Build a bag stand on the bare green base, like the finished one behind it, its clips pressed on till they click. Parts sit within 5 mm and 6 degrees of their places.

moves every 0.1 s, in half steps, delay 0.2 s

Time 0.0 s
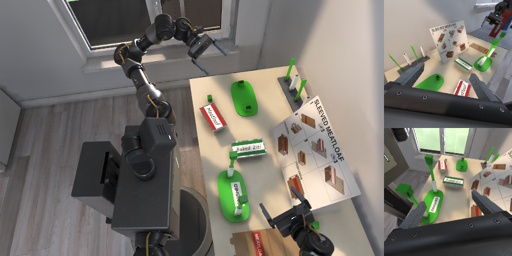C561 R559733307475552582588477542110e537719205 L515719449571542443433516428110e411722469

hold
R500496500 L500496500
R500488500e500488500 L500488500e500488500
R500478500e500476500 L500478500e500476500
R498466499e500464500 L498466499e499466497
R498456499e500456500 L498456499e498456499
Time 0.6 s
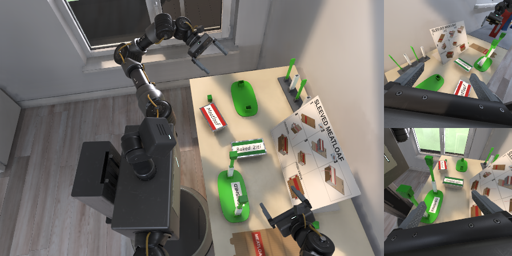C561 R560730307475552582588477542110e537716205 L515716449571542443433516428110e411720469

R501446498e500450500 L498446499e502450501
R501438498e499444502 L500438500e504444501
R500444500e500448500 L500444500e504450501
R500456500e500458500 L500456500e502458501
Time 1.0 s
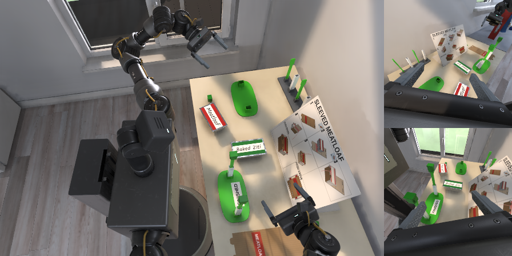C561 R559720307475552582588477542110e537707205 L515706449571542443433516428110e411710469

R500462500e500462500 L500460500e500462500
R500464500e500464500 L501464498e500462500
R500458500e500458500 L501458498e500458500
R500456500e500456500 L500456500e500456500
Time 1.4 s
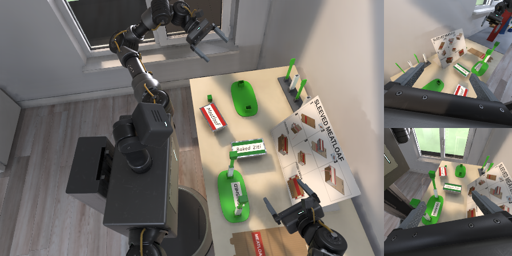C561 R559712307475552582588477542110e537698205 L515698449571542443433516428110e411702469

R500458500e500458500 L500456500e500456500
R500462500e500460500 L500462500e500460500
R500456500e500456500 L500456500e500456500
R500454500e500454500 L500454500e500454500
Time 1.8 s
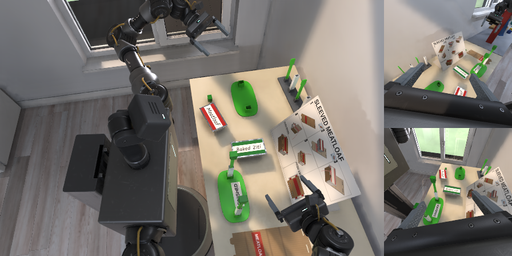C561 R560702307475552582588477542110e537690205 L515688449571542443433516428110e411694469

R498454499e500456500 L500454500e500454500
R498454499e500456500 L500456500e500456500
R500458500e500458500 L500458500e500458500
R500462500e500460500 L500460500e498460499
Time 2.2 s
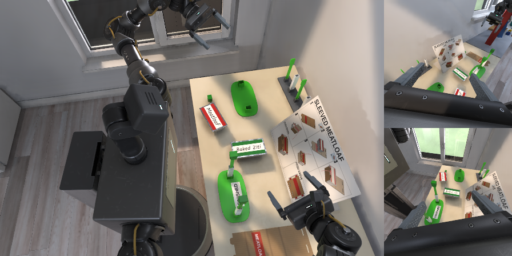C561 R559694307475552582588477542110e537681205 L515680449571542443433516428110e411685469

R500464500e500462500 L500464500e500464500
R501462498e501460498 L498462499e498462499
R501466498e499460497 L499466497e496460499
R500474500e499470497 L498474499e496468501
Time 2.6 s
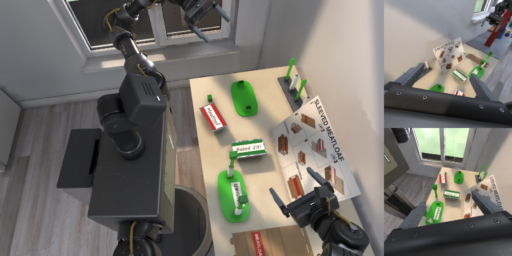C561 R560686307475552582588477542110e537673205 L515672449571542443433516428110e411677469

L500486500e498482499
R500496500
hold
hold
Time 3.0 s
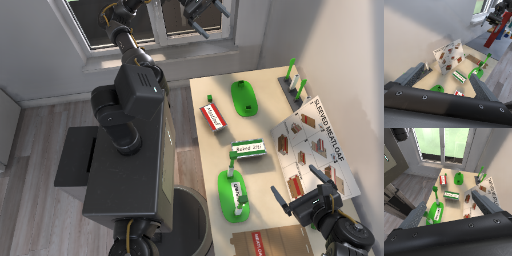C561 R559684307475552582588477542110e537669205 L515669449571542443433516428110e411672469

hold
L515514501499496502460
L532530505499490504460
L556552509500484506460
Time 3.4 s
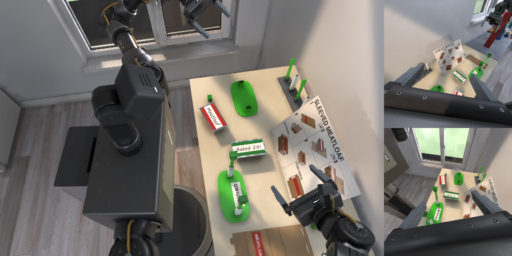C561 R559683307475552582588477542110e537669205 L516671449571543445434516427105e411673469

L572568512499480508460
L582578513499476508460
L584580514497474508470
L582580513499474508500
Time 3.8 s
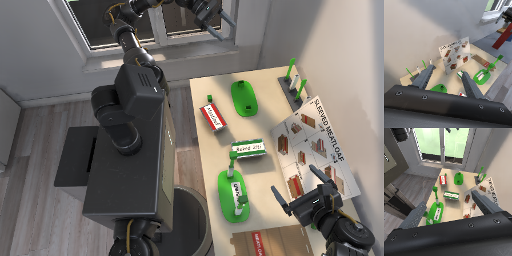C561 R560683307475552582588477542110e537669205 L529683451575546453442512419055e417674472

L582582513499474510500e558504522
L584582514499474510500e566504523
L584580514499474508500
L584580514499474508500
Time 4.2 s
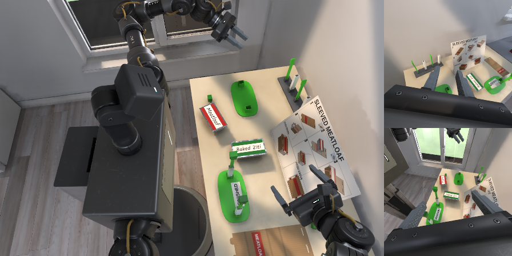C561 R559683307475552582588477542110e537669205 L545699454579550465456508411039e428674476

L581582515499474510500
L581582515499474510500
L583582516499474508500
L582580513499474508500
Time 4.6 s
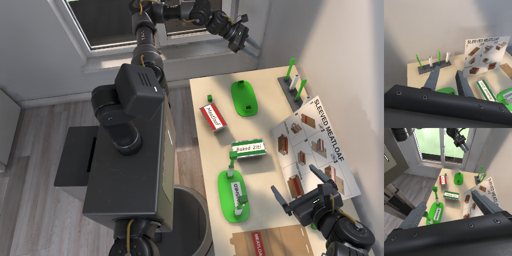C561 R559683307475552582588477542110e537669205 L562715457580555478471504404039e444673480

L582582513499474508500
L582582513499474508500
L581582515499474508500
L581580515499474510500
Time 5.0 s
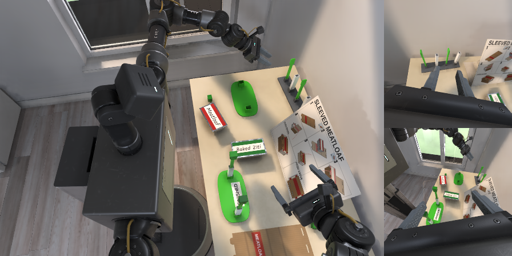C561 R559683307475552582588477542110e537669205 L578731460580560491487502401039e463674480

L581580515499474510500
L582582513499474510500e613522467
L580580515499476508500e611522460
L578574514500476506500e602528455
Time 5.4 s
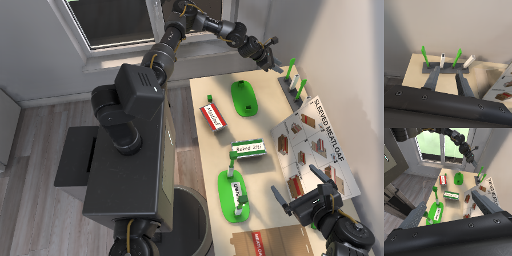C561 R560683307475552582588477542110e537669205 L596750463575566505506500400039e485678475

L568568513500478506500
L552552509500484506500
L533534507501490504500
L517516506
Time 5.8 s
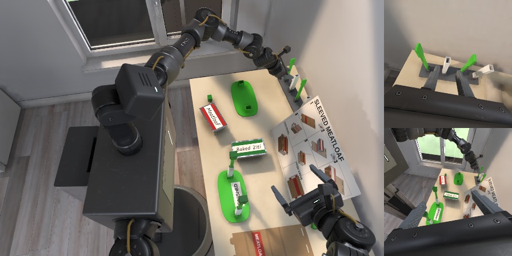C561 R560683307475552582588477542110e537669205 L608762466571569514519500402039e503684467

L506506502500498500500
hold
hold
hold
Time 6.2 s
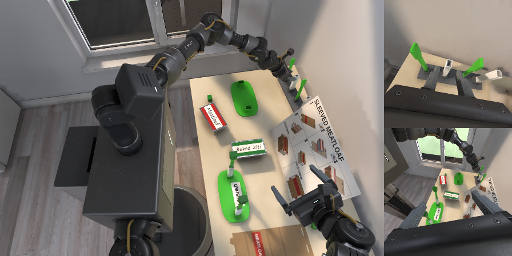C561 R559683307475552582588477542110e537669205 L610763466570569515520500402039e506685465

L510508501
L521520505
L535534508
L541540510
L535534508
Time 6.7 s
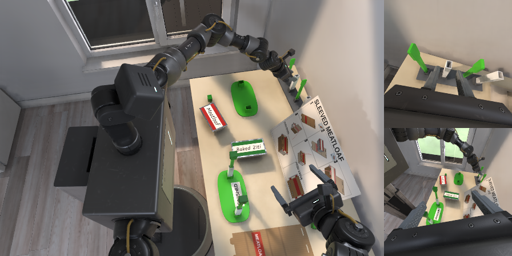C561 R559683307475552582588477542110e537669205 L613767467570569514520500402039e510688462

L526522505501498498500
L512510502
hold
hold
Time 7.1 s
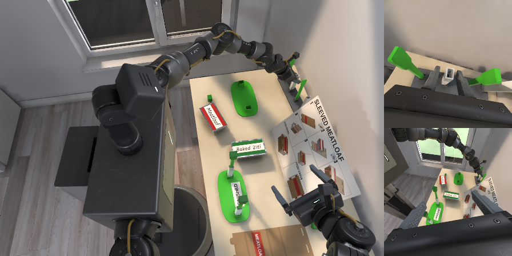C561 R560683307475552582588477542110e537669205 L619772468571569515520500402039e515692456

hold
hold
L500500500500500500461
hold
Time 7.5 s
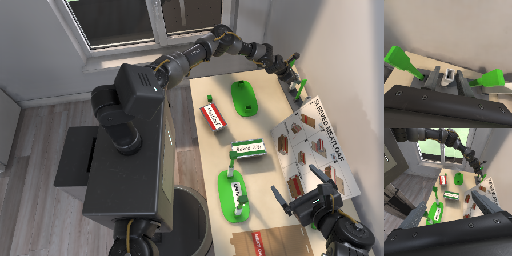C561 R560683307475552582588477542110e537669205 L619772468571569515521500402039e515693456

hold
hold
hold
hold
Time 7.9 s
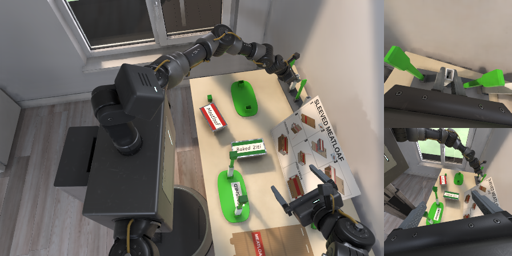C561 R559683307475552582588477542110e537669205 L619772468571569515521500402015e515693456

L500488500
L500470500
L500440500
L496412501500502500500
L471414505
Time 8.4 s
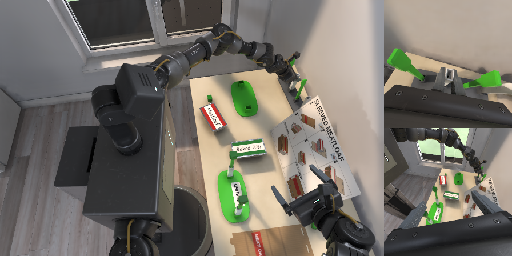C561 R560683307475552582588477542110e537669205 L619769468571569515521500402015e514689458

L430446514499504502500
L398482520
L386496524498504499500
L384500524498504499500
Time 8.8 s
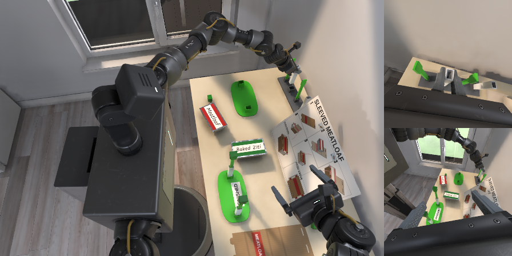C561 R560683307475552582588477542110e537669205 L608755470571569514519501402015e501681468

L382502523500504500500
L383502521500504500500
L385502522499504502500
L385500522499504502500
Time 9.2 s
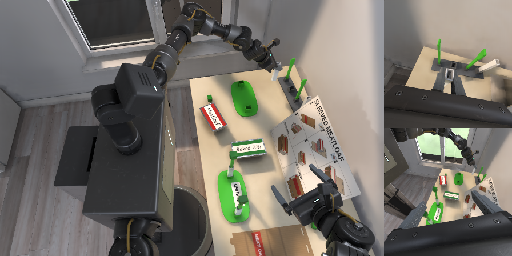C561 R560683307475552582588477542110e537669205 L585755475571569512517500401015e480679477

L384502524500504500500
L389510521498504499500
L403520517498504499500e419488502
L433528511500504500500e452496498
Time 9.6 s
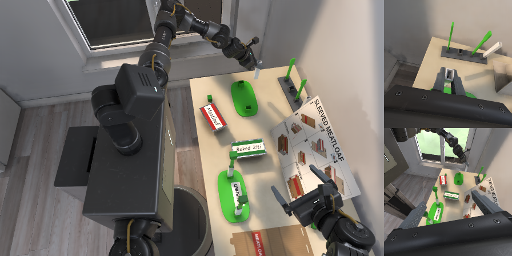C561 R560683307475552582588477542110e537669205 L565756478571569511515501401015e459675480

L466536507e486502497
L493530502e507504498
hold
L500504500
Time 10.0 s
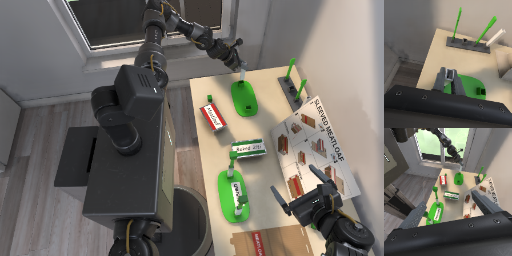C561 R559683307475552582588477542110e537669205 L553761480572569509513500401015e454675480

hold
hold
hold
hold
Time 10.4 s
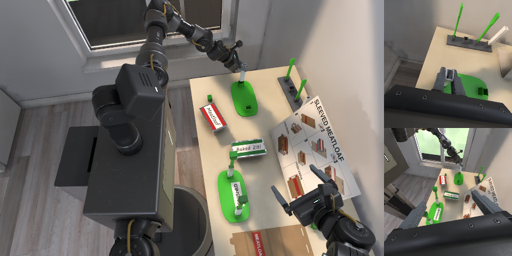C561 R559683307475552582588477542110e537669205 L553762480572569509513500401015e454675480

L500508500
L498516499500502500500
L497524497
L499528497
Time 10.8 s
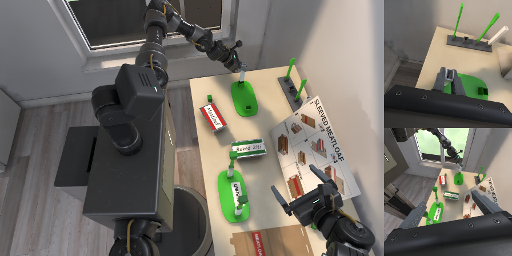C561 R560683307475552582588477542110e537669205 L553764480571569509512500401015e454675480

L501532498
L500532500
L500528500
L498522499
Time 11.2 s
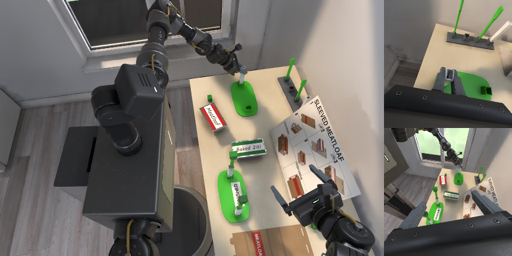C561 R559683307475552582588477542110e537669205 L553769480572569508512500401015e458677480

L498512499
hold
hold
hold
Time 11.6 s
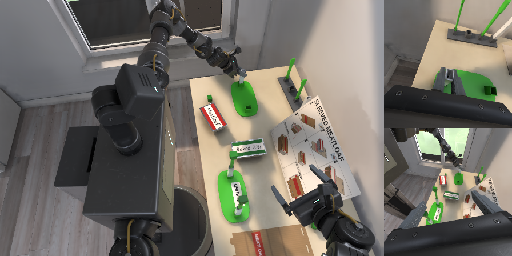C561 R559683307475552582588477542110e537669205 L553773480572569509512500401015e460678480

L500502500500500500517
hold
hold
hold
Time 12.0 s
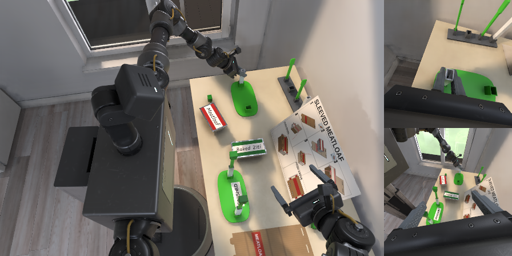C561 R559683307475552582588477542110e537669205 L553773480572569509512500401032e460678480

L498496499
L490482499
L480464497
L482436498498498499500
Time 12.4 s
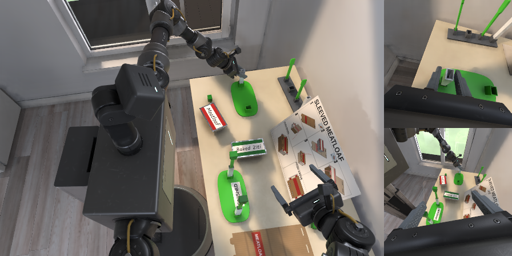C561 R560683307475552582588477542110e537669205 L552771480572569509512500401032e459678480

L494414498
L535414502497498501500
L575434504497496501500
L607454507
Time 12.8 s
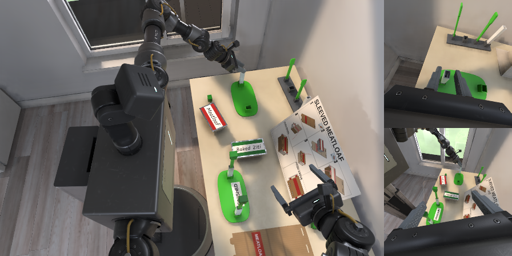C561 R559683307475552582588477542110e537669205 L554756480572569509513499401032e450674480

L615466510497496501500
L617474511497496501500
L613480509498496499500
L613490509498496499500e613506480
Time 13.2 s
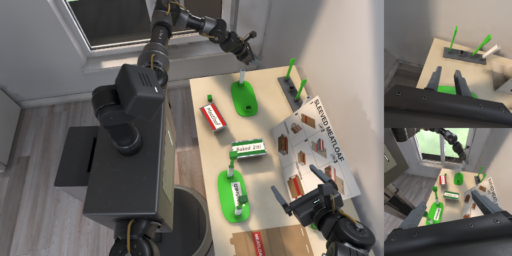C561 R560683307475552582588477542110e537669205 L576750482571570509516497401032e466676480

L613500509498496499500e612508471
L609512510500496500500e612510464
L592528508500496500500
L569528509
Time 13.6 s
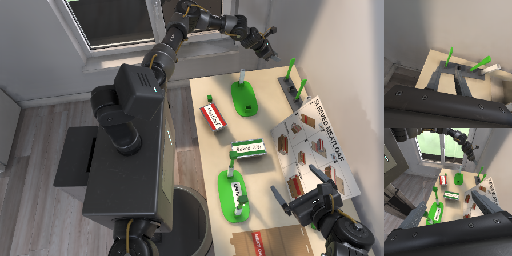C561 R560683307475552582588477542110e537669205 L598751484571570510518496402032e488678474

L540524507500498500500
L516514503
hold
hold
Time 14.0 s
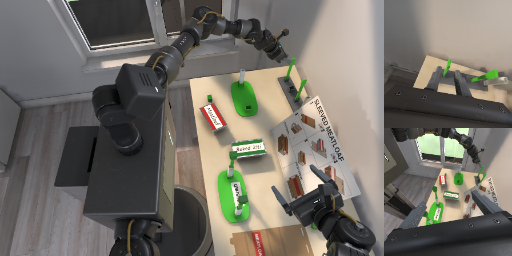C561 R560683307475552582588477542110e537669205 L606755485571570510519495402032e499681469

hold
hold
L510510501
L520520503
L535534503
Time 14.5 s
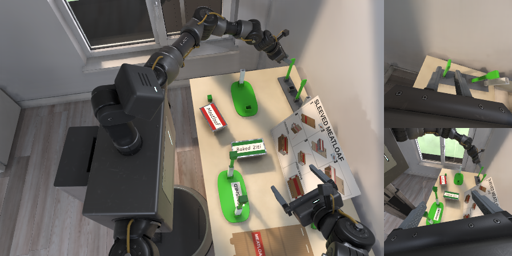C561 R560683307475552582588477542110e537669205 L606755485571570511519496402032e500682469

L542542506501498498500
L539536505
L525524502
L510510501
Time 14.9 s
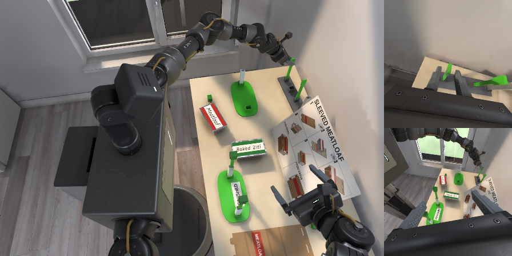C561 R560683307475552582588477542110e537669205 L614762486571569511520495402032e509688462

hold
hold
hold
hold
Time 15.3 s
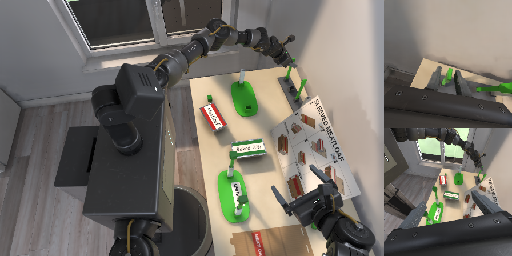C561 R559683307475552582588477542110e537669205 L615764487571569512520496402032e511689461

L500498500500500500468
hold
hold
hold
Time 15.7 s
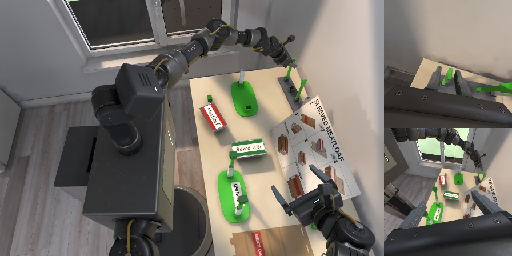C561 R560683307475552582588477542110e537669205 L615764487571569512520496402022e511689461

hold
hold
L499490502
L499472502
L495444502
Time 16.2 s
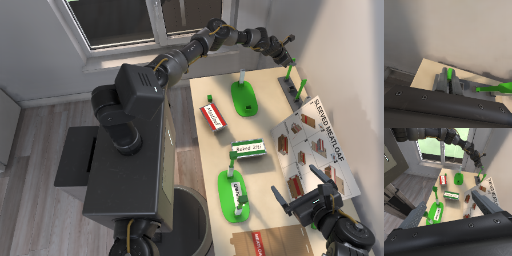C561 R560683307475552582588477542110e537669205 L615764486571569511520495402007e511689461

L487416502
L468402500502502501500
L444406496502504501500
L424416493
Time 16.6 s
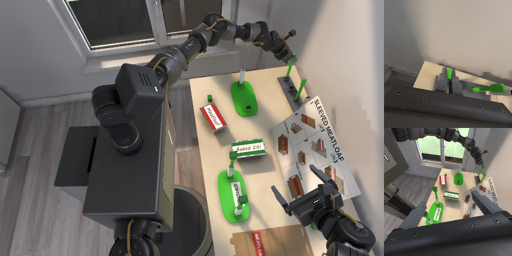C561 R560683307475552582588477542110e537669205 L614751487572569512520496402006e504680466

L412424491500504500500
L406434489501504503500
L400442489501504503500
L396450488502504501500
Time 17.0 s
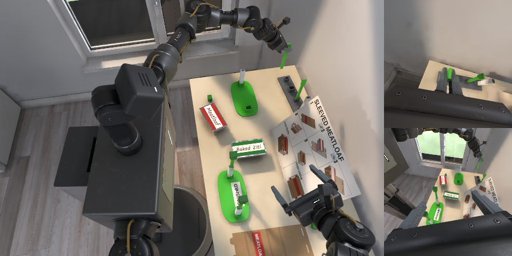C561 R559683307475552582588477542110e537669205 L596733485572569511518498402006e485673476

L394460489500504500500
L388472487500504500500
L386486488501504503500
L392500488501504503500e394516502
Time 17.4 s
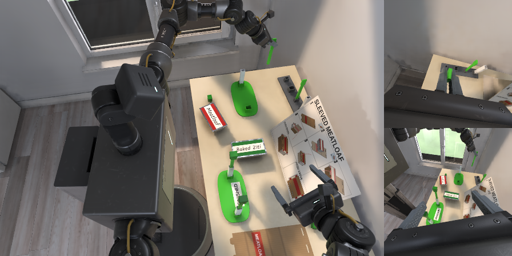C561 R560683307475552582588477542110e537669205 L578725483572569511516499401006e463672480

L400514489501504503500e402520496
L423524490500504500500e422520492
L453528495
L480526497
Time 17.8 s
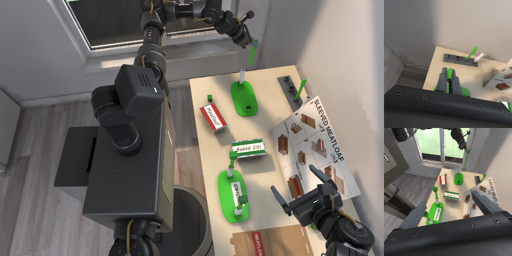C561 R559683307475552582588477542110e537669205 L555726481572569510514500401006e444675480

hold
L501504498
hold
hold
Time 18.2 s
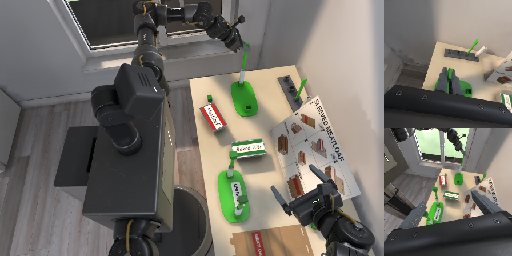C561 R560683307475552582588477542110e537669205 L553730480572569509513500401006e441676479

hold
hold
L498508499500502500500
L496518499
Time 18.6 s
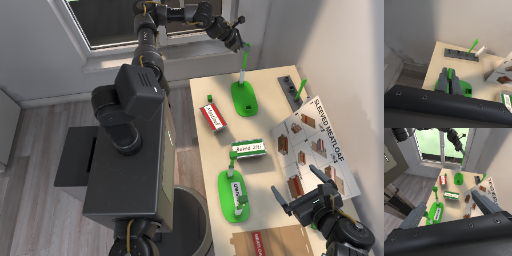C561 R559683307475552582588477542110e537669205 L553730480572569509513500401006e441676479

L496526499
L498528499
L500534500
L500538500
